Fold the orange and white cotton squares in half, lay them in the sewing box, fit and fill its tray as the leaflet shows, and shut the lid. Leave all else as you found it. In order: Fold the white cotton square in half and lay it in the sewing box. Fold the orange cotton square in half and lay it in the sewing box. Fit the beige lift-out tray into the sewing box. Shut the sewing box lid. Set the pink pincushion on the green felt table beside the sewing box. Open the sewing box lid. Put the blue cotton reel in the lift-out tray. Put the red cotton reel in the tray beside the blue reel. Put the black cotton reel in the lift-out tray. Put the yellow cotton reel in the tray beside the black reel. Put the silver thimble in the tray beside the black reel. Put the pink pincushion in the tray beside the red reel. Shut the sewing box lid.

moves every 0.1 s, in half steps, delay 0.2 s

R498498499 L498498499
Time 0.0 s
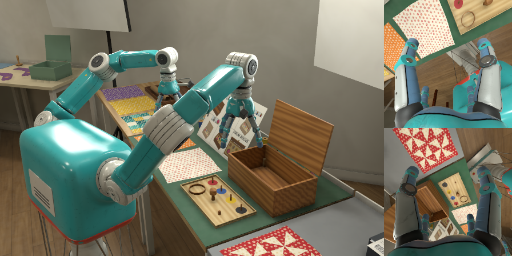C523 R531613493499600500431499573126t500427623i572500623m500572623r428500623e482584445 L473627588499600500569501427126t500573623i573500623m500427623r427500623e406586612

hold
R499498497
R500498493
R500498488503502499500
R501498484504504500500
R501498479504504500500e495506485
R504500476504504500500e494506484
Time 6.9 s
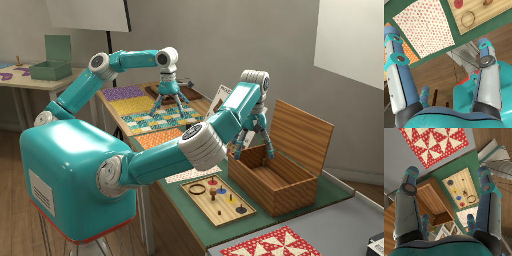C523 R542628503499600500431499572126t500427623i572500623m500572623r428500623e502596446 L473627588499600500569501428126t500573623i595500610m500427623r405500610e406586612

Ri511500494r489500494
Ri517500490r483500490
Ri516500491r484500491
Ri512500492r488500492
Ri508500494r492500494
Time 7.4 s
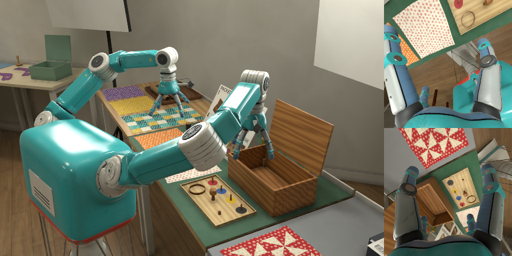C523 R542628503499600500431499572126t500427623i581500619m500572623r419500619e502596446 L473627588499600500569501428126t500573623i596500608m500427623r404500608e406586612

Ri505500496r495500496
Ri503500497r497500497
R499498502t500503500i505500496m500497500r495500496 L500498500t500497500m500503500
R490506520500492500500t500512500m500489500 L500508512500490500500t500488500m500512500
R478516541500482500500t500512500m500488500e512502515 L500520529500478500500t500488500m500512500
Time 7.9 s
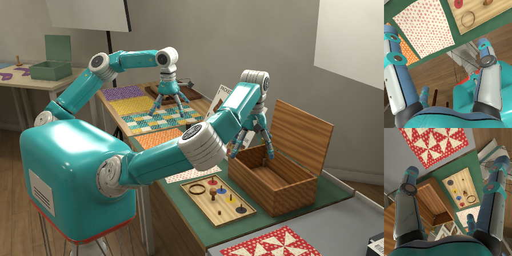C523 R542628503499600500431499572126t500427623i593500612m500572623r407500612e502596446 L473627588499600500569501428126t500573623i596500608m500427623r404500608e406586612

R467526562498474499500t500511500m500489500e518504524 L502530542500470500500t500489500m500511500
R462534578500466500500t500507499m500490499e515492536 L503536547500464500500t500493500m500511500
R457536584500462500500t500506500m500489500e511480545 L503542554500460500500t500494500m500511500
R455538588501462498500t500505500m500489500e510478554 L501546560500456500500t500495500m500511500
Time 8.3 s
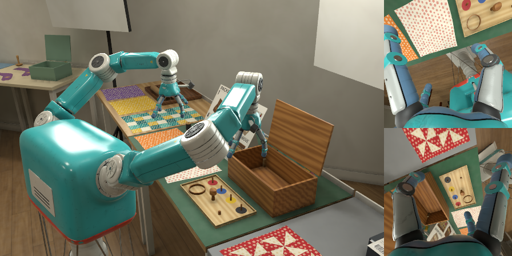C523 R538632511499600500423500564107t500440623i595500609m500560624r405500609e504596450 L474631594499600500578501438107t500560623i596500608m500440623r404500608e406588615

R455538588501464498500t500505500m500488500e510478559 L503546562499454497500t500495500m500511500
R455538588502462501500t500507500m500489500 L504548560501454498500t500494500m500511500
R453536587502462501500t500508500m500488500 L501546560500454500500t500492500m500511500
R454536585500462500500t500508500m500488500 L501546560500456500500t500492500m500512500
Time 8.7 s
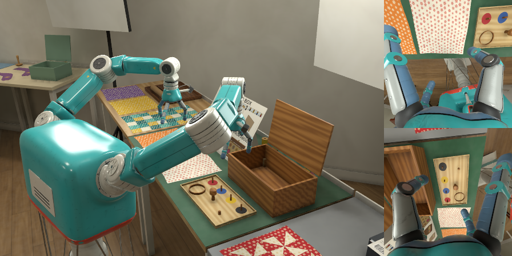C523 R528641530500600499408500540088t500447623i596500609m500548623r404500609e507591461 L475642607500600500594500467088t500553624i596500608m500452624r404500608e404591622

R454536585500462500500t500508500m500488500 L503544562500456500500t500492500m500512500
R456536586503462499500t500507500m500487500 L503546562500454500500t500493500m500513500
R456536586503462499500t500511500m500488500e499498585 L501548560500454500500t500489500m500512500
R454536585500462500500t500512500m500494500 L502546559501454498500t500488500m500506500
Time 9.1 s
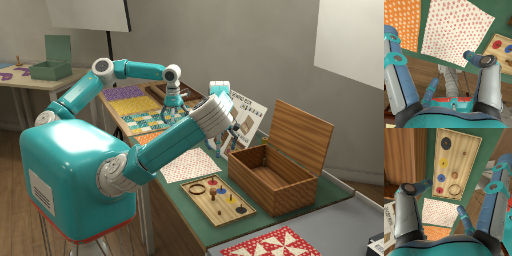C523 R518650550500600499401500511066t500456623i596500609m500535623r404500609e509589478 L475652620500600500600500500066t500544624i596500608m500465624r404500608e403596628

R453536587500464500500t500512500m500495500 L502544559501456498500t500487499m500505499
R454538585501464498500t500510500m500498500 L502544556500458500500t500492499
R456538586503462499500t500505498i499500500m500489496r501500500 L502538544500466500500t500494498i499500501m500512496r501500501
R454538585502462501500t500503500i501500499m500499500r499500499 L503532528500474500500t500498500i501500500m500501500r499500500
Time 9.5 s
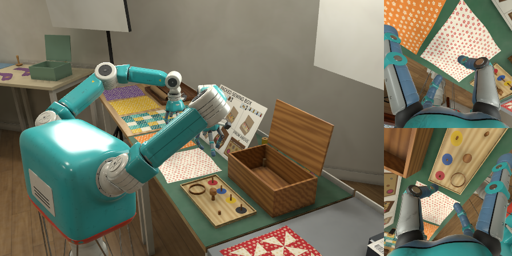C523 R509658569500600499401500483043t500469623i596500609m500525624r404500609e509590498 L476663634500600500594500534043t500531624i596500608m500475624r404500608e404602632

R456538583500464500500t500505499i501500499m500494498r499500499 L502532511500484500500t500497499i500500501m500505498r500500501
R459540578501466498500t500511497i499500500m500489495r501500500 L505538496501490498500t500489496i496500503m500513494r504500503
R467552562501476498500t500501500i502500498m500502500r498500498 L506542487t500499501i499500500m500498501r501500500
R478566545500488500500t500498501i503500497m500506502r497500497 L508544481t500496499i499500501m500505498r501500501
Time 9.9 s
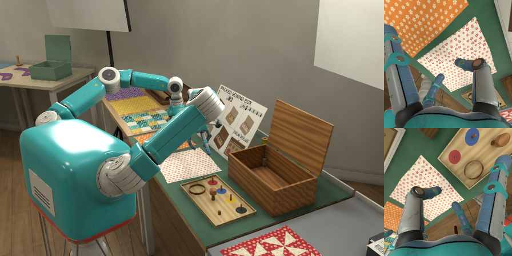C523 R499668588500600499410499456031t500475623i594500611m500520622r406500611e506597518 L477672641500600499585500553032t500526622i597500608m500480622r403500608e405607634

R487566532i502500498r498500498e489538543 L506542480t500503503i503500498m500490504r497500498
R489554524i502500498r498500498e489528531 L505538482
R494528513i502500498r498500498 L503520488500500500500
R498508503i502500498r498500498
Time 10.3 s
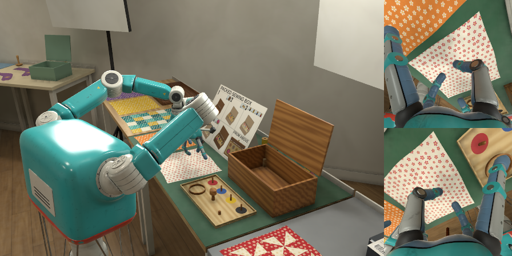C523 R494681599500600499416499445030t500477623i593500612m500521623r407500612e502606530 L478682637500600500584500555023t500521622i595500609m500484620r405500609e408611634

Ri502500498r498500498
hold
hold
Ri504500497r496500497
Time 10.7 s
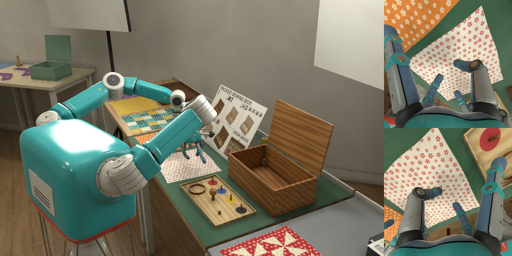C523 R493685601500600499416500446033t500477623i590500614m500523623r410500614e501608533 L479685636500600500584500555032t500523623i596500608m500477623r404500608e409612634

L497496498
R499494497 L497494498
Ri503500497r497500497
Ri503500497r497500497
Ri503500497r497500497
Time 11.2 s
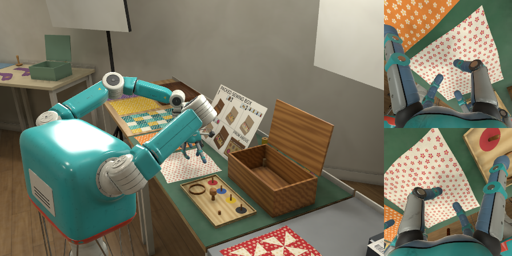C523 R494685601500600499416500446033t500477623i593500611m500523623r407500611e501608533 L479685636500600500584500555032t500523623i596500608m500477623r404500608e408612634

Ri502500498r498500498
R498506499 L498506499
R497524501 L500524500
R494544501500502500500i502500498r498500498 L501542503
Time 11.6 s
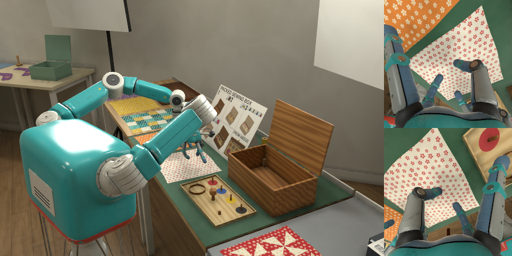C523 R494685601500600499416500446033t500477623i593500612m500523623r407500612e502608533 L479685636500600500584500555032t500523623i596500608m500477623r404500608e408612634

R494556501i504500496r498500498 L501556503500502500500
R496556500r498500498 L499556502
R498548499 L499548502
R498534499 L500534500
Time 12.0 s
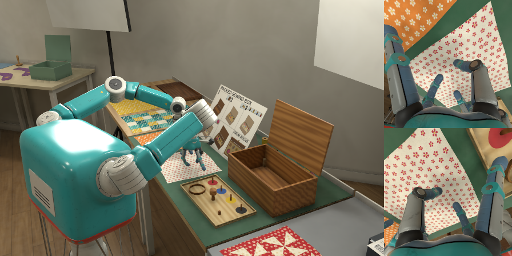C523 R493696601500600499416500446033t500477623i591500613m500523623r409500613e502612535 L479695636500600500584500554032t500523623i596500608m500477623r404500608e410617634

R498516499 L498518499
R498506499 L497506498
R498502499 L498502499
R498502499 L498502499
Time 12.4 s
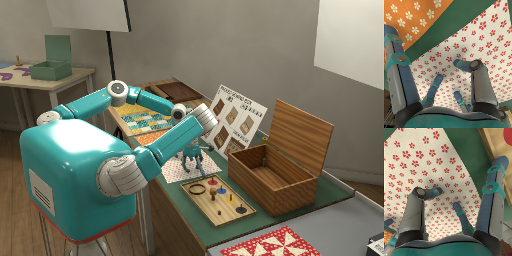C523 R493702601500600499416500446033t500477623i592500612m500523623r410500614e502617536 L479702637500600500584500554032t500523623i596500608m500477623r404500608e411622635

R498504499i505500496m500501500 L500504500
Ri505500495
Ri505500495 L498502499t500501500
hold
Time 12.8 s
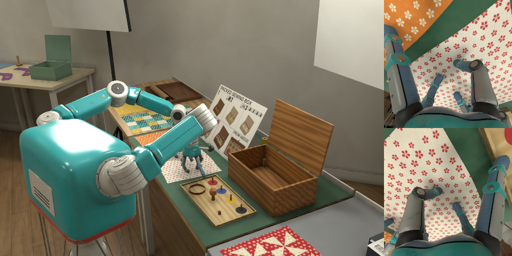C523 R493703601500600500416500446033t500476623i593500611m500522623r410500614e502617537 L479703637500600500584500554032t500523623i596500608m500477623r404500608e411622635

Ri502500498m500502501
hold
Rt500504500m500497501r494500495 Lt500495500m500504500
hold
R498502499t500505500r494500495 Lt500495500
Rt500505500m500496500 Lt500494500m500505500
Rt500505500m500495500 L500504500t500495500
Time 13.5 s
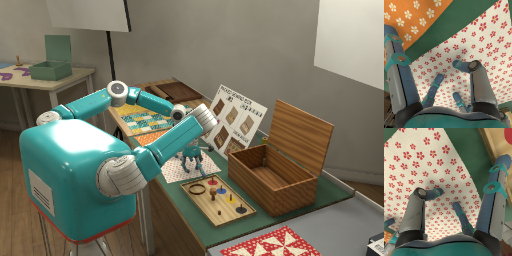C523 R492702601500600500416500446029t500479623i594500611m500521623r406500611e502617537 L479703637500600500584500554027t500520623i596500608m500479623r404500608e411622635

Rt500505500 L498504499t500494500m500505500
R501502498t500505500m500495500 Lt500494499m500505500
Rt500505500m500495500 Lt500499499m500505500
Rt500505500m500495500 Lm500505500
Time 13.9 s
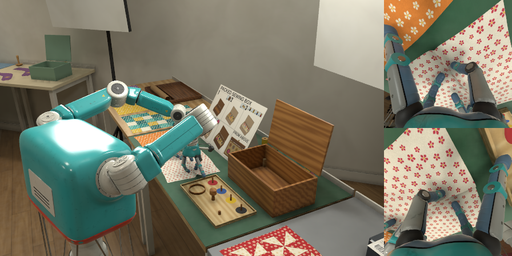C523 R492702601500600500416500446021t500484623i594500611m500519623r404500609e502617537 L479703637501600500584499554019t500515624i596500608m500483623r404500608e411622635

Rt500505500m500495500 L500502500t500502500m500505500
Rt500505500m500494500 Lt500495498m500506497
Rt500506500m500494500 Lt500489496i497500503m500512493r503500503
Rt500506500m500498500 L500504500t500485493i494500505m500517489r506500505
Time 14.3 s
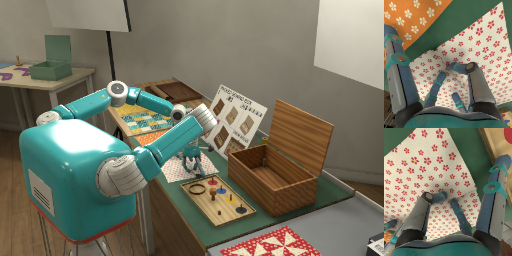C523 R492702601500600500416500446012t500490624i594500611m500515623r404500609e502617536 L479703636500600500584500554015t500515623i596500608m500487623r404500608e411623635

R501504498501500498500t500506499m500500499 Li493500505r507500505
R501502498t500506499 Li494500505m500510494r506500505
Rt500506500 L498500499i495500504r505500504
Rt500505497i502500498m500491497r501500500 L498502499i494500504r506500504
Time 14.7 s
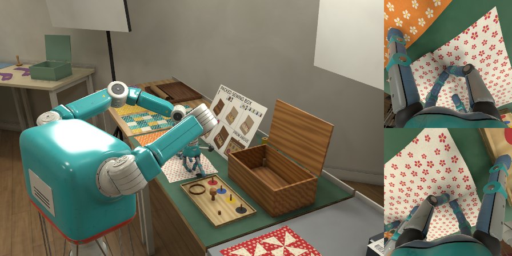C523 R493702601500600500416500446004t500496624i594500611m500513623r404500609e502617536 L479703637500600500584500554000t500507620i590500613m500494619r410500613e411623635

Rt500509493i499500500m500483492r503500503
Rt500512490i497500503m500478488r505500504 Li497500502r503500502
R498502499i495500504r505500504 Li496500502r504500502
Ri494500504r505500504 L498504499i495500503r505500503
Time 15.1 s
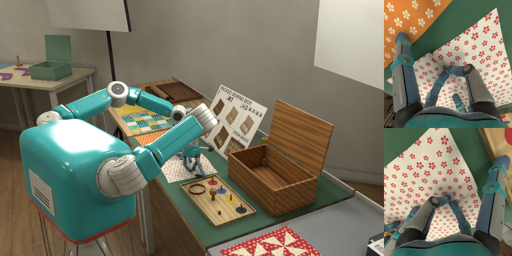C523 R493702601501600500416501446000t500498623i592500612m500511622r405500610e502617536 L479703637500600500584500554000t500507620i584500618m500494619r416500618e411623635

Ri494500505r505500504 Li496500502r504500502
R498504499r506500504 Li497500502r504500502
Rr506500504 Li498500501
Rr506500504 Li498500501r503500501
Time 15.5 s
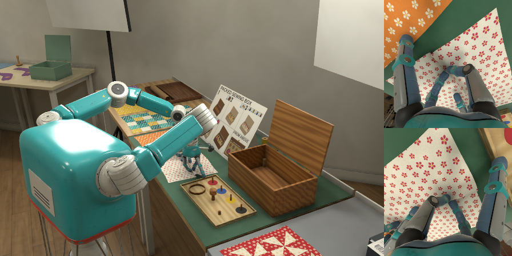C523 R493703601501600500416501446000t500498623i591500613m500510622r411500614e502617537 L479703637501600500584499554000t500506620i580500620m500494619r420500620e411623635

Ri494500504r506500503 Li499500500
Rr505500503 Li498500501r502500501
R499494497 L497494498r502500501
R496476495502500504500i494500504r504500502 L495472497502500504500i497500501
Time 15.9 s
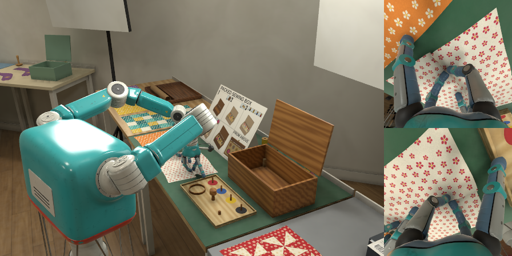C523 R493703601501600500416501446000t500498623i589500615m500510622r418500619e502617537 L479703637501600500584499554000t500507620i580500620m500494619r423500621e411623635

R495452497505500503500t500512493m500484491r503500501 L495448497i498500501m500511494
R495434497505500503500t500508496i495500503m500489495 L494430494503500502500
R495426497t500506496i498500501m500491496r502500501 L495422497i498500501
R497416498r501500500 L498414499t500491495
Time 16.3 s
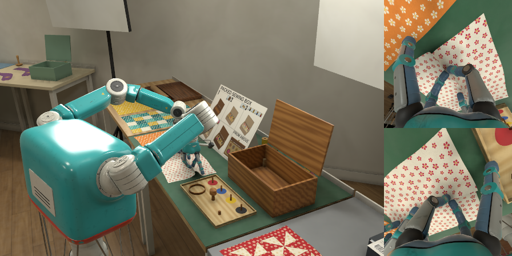C523 R492696601499600502416500446000t500498623i583500619m500510622r423500621e503614535 L478696636499600502584500554000t500507620i577500621m500494619r424500622e411619634

R499408497 L498408499i499500500
R499404497t500507496i499500500r499500500 L499406497i499500500
R500406493500496500500 L495406490500496500500m500511493
R502410482500488500500 L487408475500488500500m500512493
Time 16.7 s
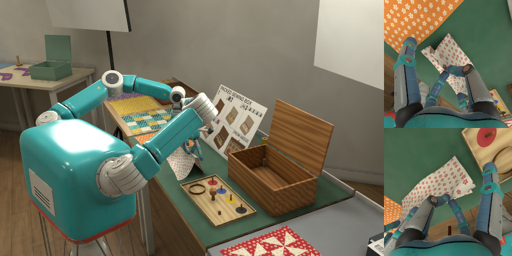C523 R492678600499600502416500446000t500497623i581500620m500510622r424500621e502605530 L478678636498600502584500554000t500507621i575500622m500494619r425500622e408610633

R503422466500476500500i498500501 L474420452500476500500
R505442448500464500500i498500501r500500499 L461442425500464500500e467434481
R504462438500454500500r499500499 L453462407500454500500e466432475
R504478438500450500500r500500499 L451478399499450502500
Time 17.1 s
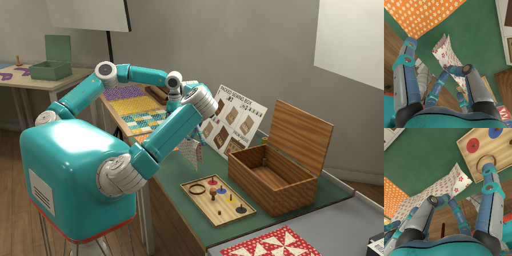C523 R493660595498600502423500436000t500497623i579500620m500510622r422500621e502597524 L475660629498600502576500565000t500507621i575500622m500494619r425500622e404600630

R502486442498450499500 L454486394499448502500
R499490442498452499500 L456490395499450502500
R498490448500454500500e515494455 L460490403500454500500
R497492460500464500500 L470490421500464500500
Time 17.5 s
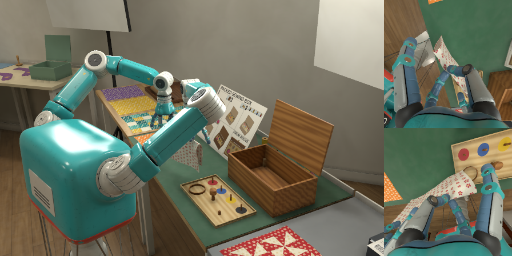C523 R493656582498600501452500412000t500497623i578500621m500510622r423500621e507595512 L465656607497600502547500588000t500507621i575500622m500494619r425500622e398586624

R497494475500476500500 L480494446499476502500
L491498477499488502500
R499498497
hold
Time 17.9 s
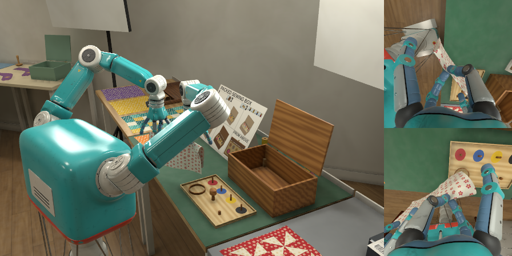C523 R493655575498600501474501403000t500497623i578500621m500510622r423500620e510594504 L459655592497600501526500597000t500507621i575500622m500494619r425500622e396579616

R498496499500500500500 L498496499
hold
hold
hold
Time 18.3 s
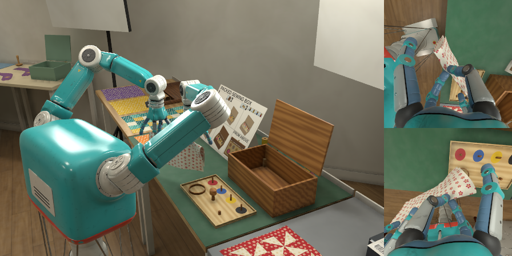C523 R493655575497600501474501403000t500497623i578500621m500510622r423500620e510594504 L459654592497600501525500597000t500507621i575500622m500494619r425500622e396578616

hold
hold
Li496500501
hold
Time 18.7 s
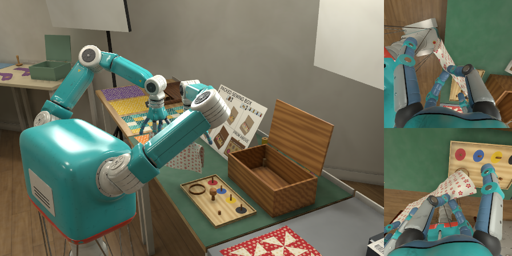C523 R493655575497600501474501403000t500497623i578500621m500510622r423500620e510594504 L459654592497600501525500597000t500507621i575500622m500494619r425500622e396578616

Li491500503
Li491500503
Li491500503
Li491500502
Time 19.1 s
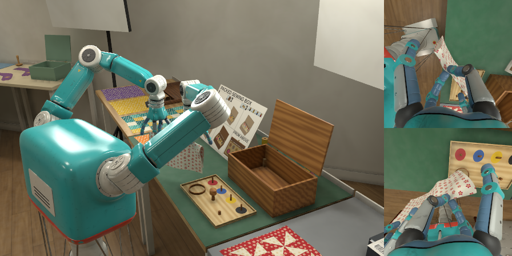C523 R493655575497600501474501403000t500497623i578500621m500510622r423500620e510594504 L459654592497600501525500597000t500507621i571500623m500494619r425500622e396579616

Li491500502
Li491500502
Li491500501
hold
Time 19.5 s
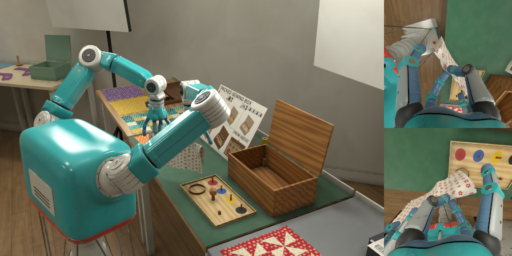C523 R493655575497600501474501403000t500497623i578500621m500510622r423500620e510594504 L459654592497600501525500597000t500507621i559500627m500494619r425500622e396579616

hold
Li496500500
Ri498500501 Li496500500
Ri493500503
Ri492500504 Li497500500
Ri492500503
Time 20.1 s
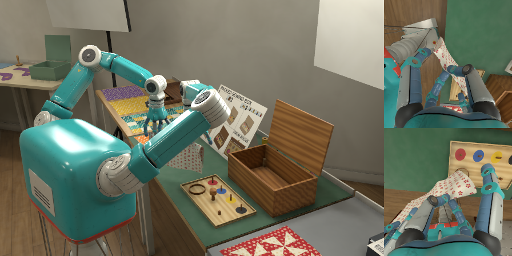C523 R493655575497600501474501403000t500497623i578500621m500510622r423500620e510594504 L459654592497600501525500597000t500507621i550500627m500494619r425500622e396579616

Ri491500503 Li498500499
Ri491500503 Li498500499
Ri491500503 Li498500499
Ri491500502 Li497500499
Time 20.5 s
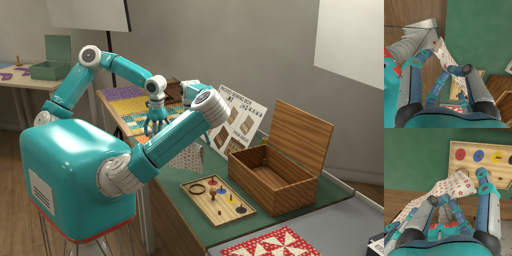C523 R493655575497600501474501403000t500497623i569500625m500510622r423500620e510594504 L459654592497600501525500597000t500507621i547500627m500494619r425500622e396579616

Li497500499
Li497500499
Ri496500500 Li497500499
Ri496500500 Li497500499
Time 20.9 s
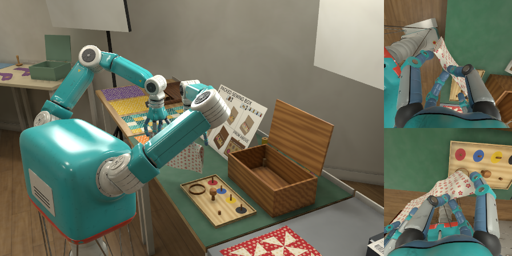C523 R493655575497600501474501403000t500497623i558500627m500510622r423500620e510594504 L459654592497600501525500597000t500507621i543500626m500494620r425500622e396579616

Ri496500500 Li497500499
Ri496500500 Li497500499
Ri496500500 Li497500499
Ri496500500 Li497500499 B501500497
Ri496500500 B506500488
B512500474
R502498497i497500500 B518499460
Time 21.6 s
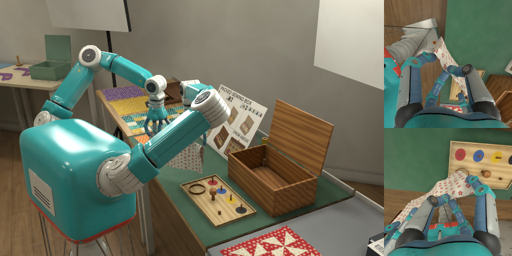C523 R493655575497600501474501403000t500497623i551500627m500510622r423500620e510594504 L459654592497600501525500597000t500507621i538500624m500494620r425500622e396579616

B523497449
Ri498500499 L501498498 B528496443
Ri498500499 L501498498500502500500 B532494442
Ri498500499 B534492442
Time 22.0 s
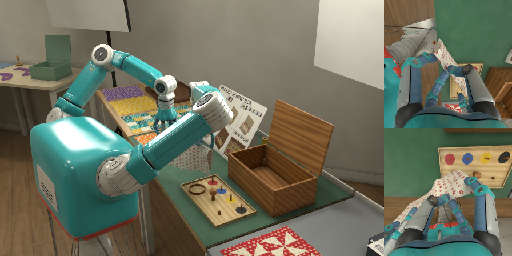C523 R503654567498600502462501407000t500497623i548500627m500510622r423500620e512594495 L472654589497600501537500593000t500507621i537500623m500494620r425500622e412578620

Ri497500499 L501498498 B535490445
Ri497500499 L501498498 B535488448
Ri497500499 B533486452
Ri497500499 B530484457
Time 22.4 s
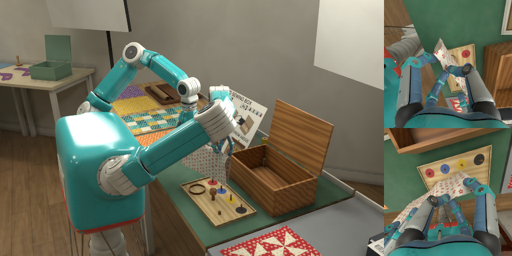C523 R521655551498600502442501418000t500497623i545500626m500510622r423500620e512594478 L495654579498600502558500582000t500507621i537500623m500494620r425500622e444579623

Ri497500499 B527482466
Ri497500499 B523480477
Ri497500499 B517478488
Ri497500499 B511477500
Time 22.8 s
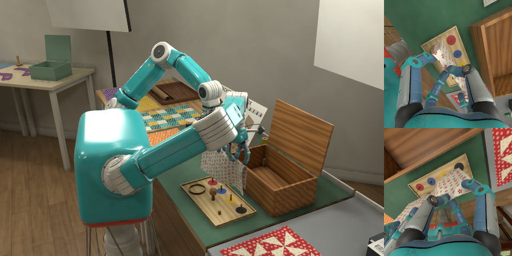C523 R534655535498600503427501431000t500497623i541500625m500510622r423500620e511594466 L514654568498600502573500569000t500507621i537500623m500494620r425500622e472579621

Ri497500499
L493496503
hold
L499498497500498500500
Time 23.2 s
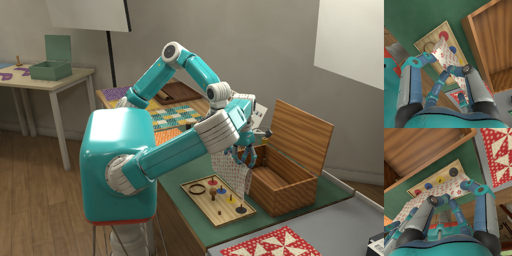C523 R538655533498600503425501434000t500497623i538500624m500510622r423500620e512594464 L519654566498600503575500566000t500507621i537500623m500494620r425500622e479579620

hold
hold
hold
hold
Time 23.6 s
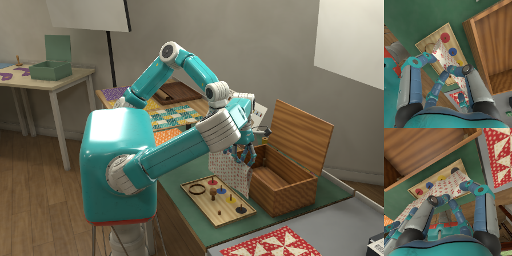C523 R537655533498600502425500433000t500497623i537500624m500510622r423500620e512594464 L518655566498600502574500567000t500507621i537500623m500494620r425500622e478579621

hold
hold
B500500500
hold
